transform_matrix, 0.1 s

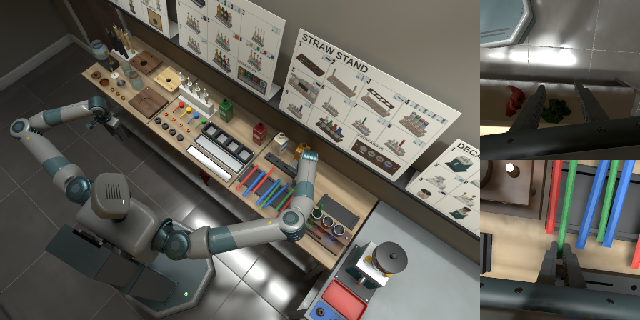R 615 -527 22, -14 3 -99, 21 98 0, 11. L 422 426 85, 0 0 -100, 0 100 0, 55. Base. Camera -37 -578 1488, 40 23 -89, 46 -89 -2
right matrix: -0.967 0.214 -0.138 0.615 0.213 0.977 0.026 -0.527 0.140 -0.004 -0.990 0.022; gripper: 0.011
left matrix: -1.000 0.003 0.002 0.422 0.003 1.000 0.002 0.426 -0.002 0.002 -1.000 0.085; gripper: 0.055
base: 0.000 0.000 0.000

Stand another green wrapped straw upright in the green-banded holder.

right matrix: -0.967 0.217 -0.136 0.615 0.216 0.976 0.024 -0.526 0.138 -0.006 -0.990 0.024; gripper: 0.000
left matrix: -1.000 0.002 0.002 0.422 0.002 1.000 0.001 0.426 -0.002 0.001 -1.000 0.085
